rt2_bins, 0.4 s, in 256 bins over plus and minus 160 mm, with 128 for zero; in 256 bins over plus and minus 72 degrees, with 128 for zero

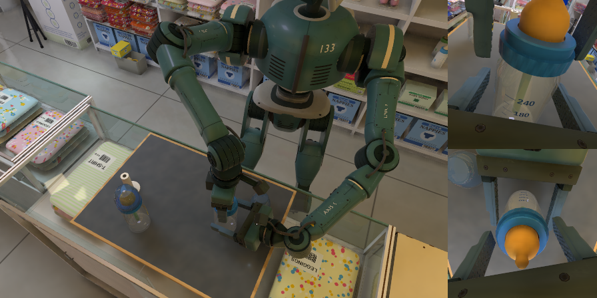R 537 -108 139, 0 1 -100, 100 8 0, 76. L 536 -113 78, -24 -94 -24, -97 24 0, 81. Base. Camera 898 -12 817, -61 -17 -77, -27 96 0

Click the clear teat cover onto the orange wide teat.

0 128 128 138 128 128 127 79 130 137 134 128 128 128 67 128 128 128
